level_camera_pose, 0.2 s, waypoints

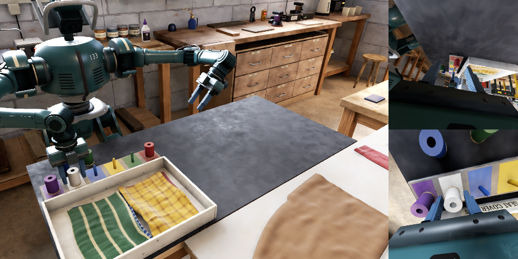R -377 602 730, 0 100 1, 81 0 59, 48. L 16 481 1039, -56 76 -32, 50 0 -87, 58. Base. Camera 651, 1 50 87, 100 -2 0
R406651433500600501581500559048 L504620510444576468550500413058 B500500500

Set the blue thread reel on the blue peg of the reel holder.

R406641433500600500580500559056 L504620509444576468550501413058
